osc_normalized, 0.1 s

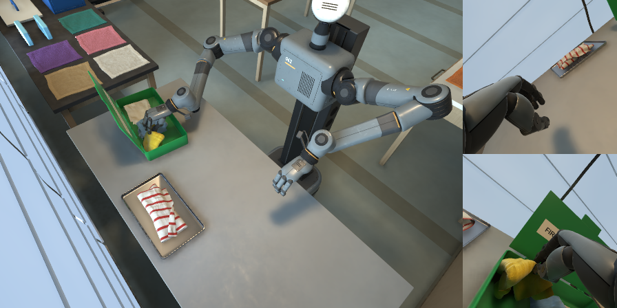R 723 -295 116, 46 -11 -88, 86 -21 47, 0, tips 16 37 124, 24 52 125, 6 51 125, -13 47 121. L 499 296 182, 20 -1 -98, -98 2 -20, 26, tips 17 -26 123, 25 -68 124, 6 -68 124, -14 -68 121. Base. Camera 1020 594 1106, -40 -45 -80, -77 63 3

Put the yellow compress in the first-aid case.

[-0.027, -0.009, -0.030, 0.002, 0.016, 0.022, 1.00, 0.000, 0.000, 0.000, 0.000, 0.000, 0.000, 0.000, 0.000, 0.000, 0.000, 0.000, 0.000, 0.000, 0.000, 0.000, 0.000, 0.000, 0.000, 0.45, 0.000, 0.000, 0.000, 0.000, 0.000, 0.000, 0.000, 0.000, 0.000, 0.000, 0.000, 0.000, 0.000, 0.000, 0.000]
